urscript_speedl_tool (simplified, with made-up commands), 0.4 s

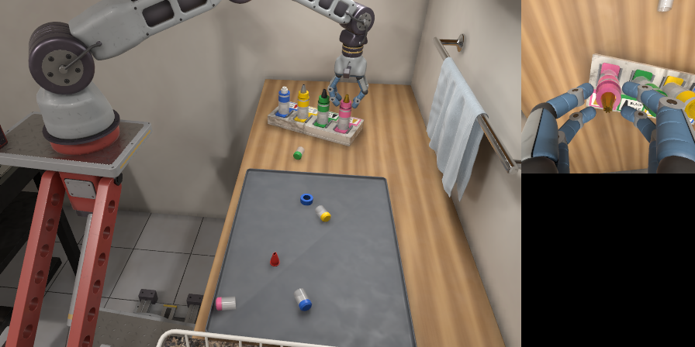R 260 604 1173, 1 100 0, -96 1 29, 36, tips 18 -26 147, 18 26 146, -18 25 146, -18 -25 146. Base. Camera 739, -1 60 80, 100 1 0

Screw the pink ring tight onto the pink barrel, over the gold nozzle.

speedl(in_tool([0.001, 0.007, -0.001, -0.01, -0.01, -1.11]), a=5)
rq_move(182)
set_thumb([0.000, 0.000, 0.000])
set_index([0.000, 0.000, 0.000])
set_middle([0.000, 0.000, 0.000])
set_ring([0.000, 0.000, 0.000])
set_base([0.000, 0.000, 0.000])
